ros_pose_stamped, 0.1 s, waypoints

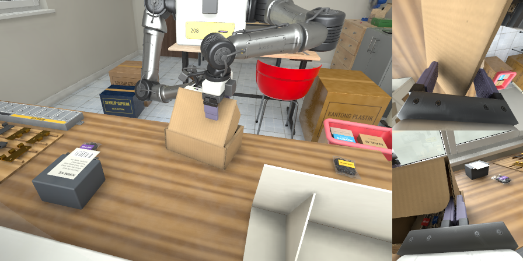R 450 -44 122, 93 -35 -9, -35 -94 0, 2. L 529 76 168, -16 5 -99, -93 34 17, 76. Base. Camera 1151 102 480, -83 -12 -54, -15 99 1
right_pose: {position: {x: 0.4504, y: -0.0442, z: 0.1224}, orientation: {x: 0.725, y: -0.132, z: 0.666, w: 0.120}}
right_gripper: {position: 0.0023}
left_pose: {position: {x: 0.5290, y: 0.0757, z: 0.1680}, orientation: {x: 0.571, y: -0.817, z: -0.067, w: 0.050}}
left_gripper: {position: 0.0756}
base: {forward: 0.0000, left: 0.0000, turn_left: 0.000}

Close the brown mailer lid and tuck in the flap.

right_pose: {position: {x: 0.4502, y: -0.0435, z: 0.1220}, orientation: {x: 0.725, y: -0.134, z: 0.666, w: 0.117}}
right_gripper: {position: 0.0000}
left_pose: {position: {x: 0.5331, y: 0.0751, z: 0.1605}, orientation: {x: 0.571, y: -0.815, z: -0.078, w: 0.056}}
left_gripper: {position: 0.0752}
base: {forward: 0.0001, left: 0.0000, turn_left: 0.000}
